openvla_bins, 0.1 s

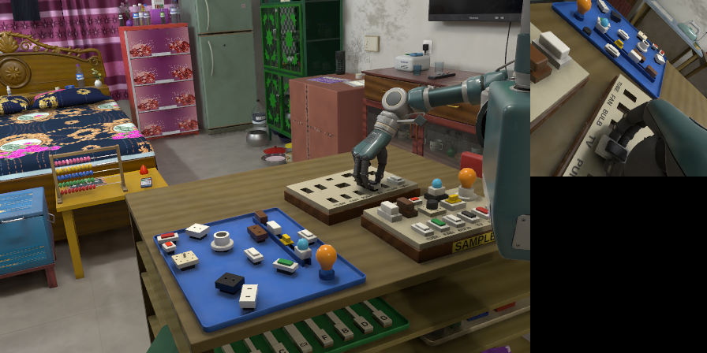R 285 17 1315, 7 94 33, -87 21 -44, 19, tips 15 29 124, 24 63 125, 7 64 125, -10 42 56, -22 42 51. Base. Camera 528, -6 -94 -33

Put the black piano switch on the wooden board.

128 129 128 128 128 128 12 128 128 128 128 128 128 128 128 128 128 128 128 128 128 128 128 128 128
